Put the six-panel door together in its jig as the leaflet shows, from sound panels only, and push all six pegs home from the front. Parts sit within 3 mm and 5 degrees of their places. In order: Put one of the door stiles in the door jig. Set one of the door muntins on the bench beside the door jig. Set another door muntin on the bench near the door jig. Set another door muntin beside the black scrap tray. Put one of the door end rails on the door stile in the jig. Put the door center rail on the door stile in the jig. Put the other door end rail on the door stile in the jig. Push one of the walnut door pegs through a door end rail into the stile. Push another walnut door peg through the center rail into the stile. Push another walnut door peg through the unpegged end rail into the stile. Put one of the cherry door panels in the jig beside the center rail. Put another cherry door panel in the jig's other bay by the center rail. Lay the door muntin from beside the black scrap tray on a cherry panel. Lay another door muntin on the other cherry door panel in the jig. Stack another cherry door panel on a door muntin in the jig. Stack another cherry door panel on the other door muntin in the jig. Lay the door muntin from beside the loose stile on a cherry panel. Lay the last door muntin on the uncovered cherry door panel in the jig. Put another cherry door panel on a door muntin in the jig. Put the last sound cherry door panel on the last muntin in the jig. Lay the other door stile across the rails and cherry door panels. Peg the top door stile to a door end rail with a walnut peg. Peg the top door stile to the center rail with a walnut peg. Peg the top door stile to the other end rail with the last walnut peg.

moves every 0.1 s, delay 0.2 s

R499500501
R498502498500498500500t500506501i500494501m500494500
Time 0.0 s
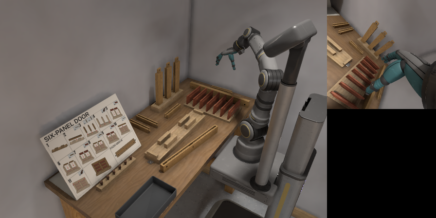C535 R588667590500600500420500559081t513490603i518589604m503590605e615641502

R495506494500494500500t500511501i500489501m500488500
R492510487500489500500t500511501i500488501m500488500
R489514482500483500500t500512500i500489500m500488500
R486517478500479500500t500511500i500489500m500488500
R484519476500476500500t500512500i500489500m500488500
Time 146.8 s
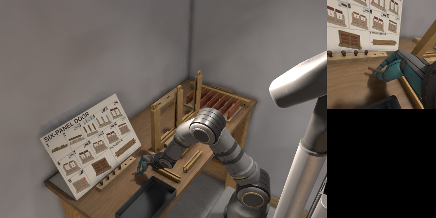C535 R477734466450586489477499597002t513528605i514550605m506537556e538630413

R556479545505522502500t501506498i500494498
R555479546505523502500t502506498
R554480547505523503500t502507498i501493498m500501499
R553483549505524503500t501508497i501492497m500501498
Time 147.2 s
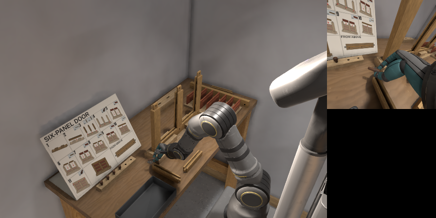C535 R496727481447585504498494600002t513528604i513549605m506537556e544626414

R552486551506524503500t500507498i501493498
R550490554506524502500t500508498i501492497m500500498e490509511
R547497556506523502500t500509498i501491497e483516517
R543505558505522502500t501510497i502490496m500500499e477523524
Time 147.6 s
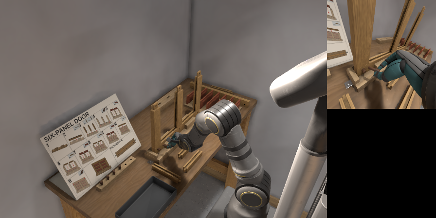C535 R513721496448583521523489597002t514528604i513549605m506538554e547625415

R538514559505521502500t501512496i502489496
R532522558505519502500
R523527552504515502500
R515528543503511501500t501511496
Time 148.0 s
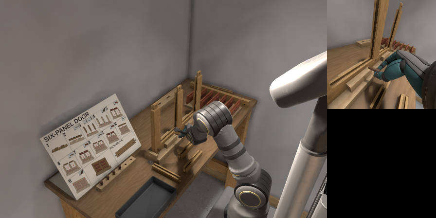C535 R526721512452580536543485589002t514528604i513549605m506538553e541631421

R506523532
R499516521
R497509512
Rt500509497i501490497
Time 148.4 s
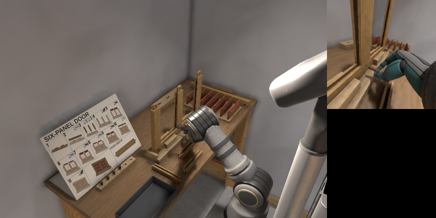C535 R533729529458578547557483580002t514529604i513549605m506538553e535642432

Rt500505498i501494498
R500500501t500504499i501495499m500500501
hold
Rm500500502
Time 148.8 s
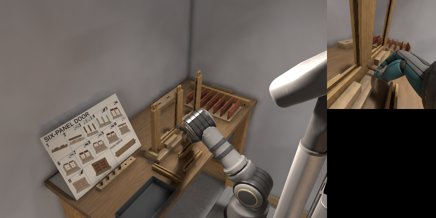C535 R533731532458578547558482580002t514528604i513549605m506538553e534645434

hold
R499500502
R498500503499501499500
R497500504
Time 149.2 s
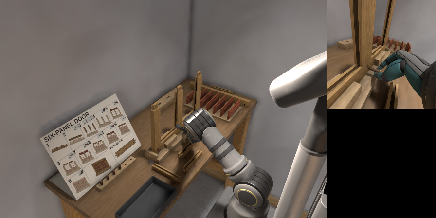C535 R533731532458578547558482580003t514528604i514549606m506538555e534645434

R496499504
R495500503
R495500503
hold
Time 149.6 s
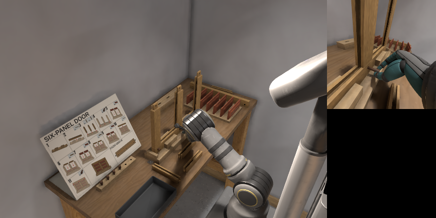C535 R532731533459578547558483579003t514528604i514549606m506538555e533646434

hold
hold
hold
R496499503500501499500
R493499506
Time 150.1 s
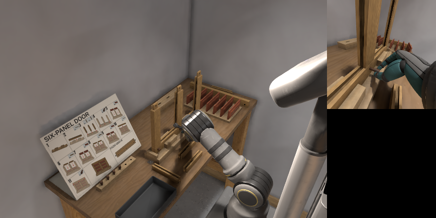C535 R531731534460578547558483579003t514528604i514549606m506538555e532647434

R490499507
R489500507
R492500505499500500500
hold
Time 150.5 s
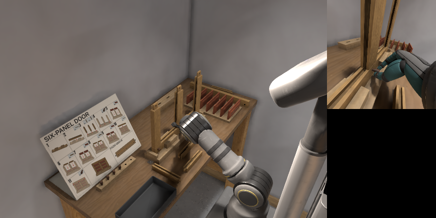C535 R529731535461579547559482579003t514528604i514549606m506538555e531648433

hold
hold
R499500501
hold
Rt501504499i500496498
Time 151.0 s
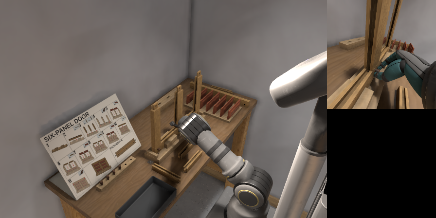C535 R527731536461579547559483579003t514528604i514549606m506538555e530650433

Rt500501500i500499500
Rt500499500i500501500
Rt500498500i500501500
Rt500498500i500502500
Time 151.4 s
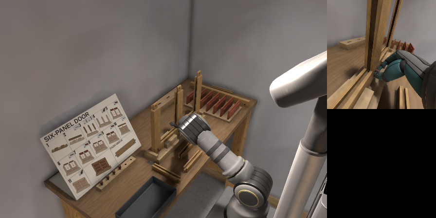C535 R527731536461579547559483579004t513527604i513550606m506538555e530650433

Rt501497500i500503500
Rt501494500i500507500m500500501
Rt501490500i500508500m500500502
Rt500489500m500498504
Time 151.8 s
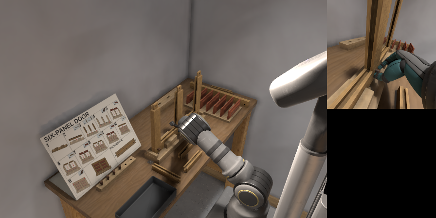C535 R527731536461579547559483579007t513525604i513552606m506538555e530650433

Rt500491500m500499505
Rt500494500m500500505
Rt500499500i499501500
Rt500503500
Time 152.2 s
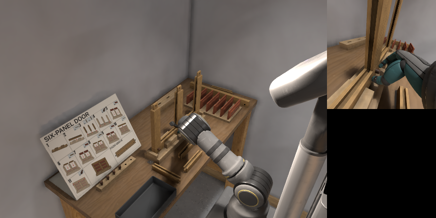C535 R527731536461579547559483579019t513516604i513559606m506536559e530650433

hold
R501500500i500497499
R502500500t501507499i501493498m500500499
R504500498t500503500i501500500m500500501
R509500494i500502500
